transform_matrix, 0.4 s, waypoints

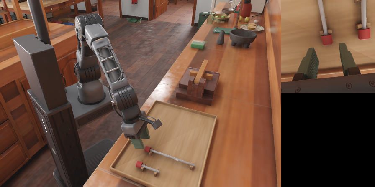R -19 -508 58, 12 -30 -95, -92 -39 0, 43. Base. Camera -381 -911 643, 55 61 -57, 74 -67 -1
matrix: 0.374 -0.919 0.124 -0.019 -0.870 -0.394 -0.296 -0.508 0.321 0.003 -0.947 0.058; gripper: 0.043
base: 0.000 0.000 0.000

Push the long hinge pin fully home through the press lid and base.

matrix: 0.370 -0.921 0.124 -0.016 -0.871 -0.390 -0.298 -0.518 0.322 0.002 -0.947 0.025
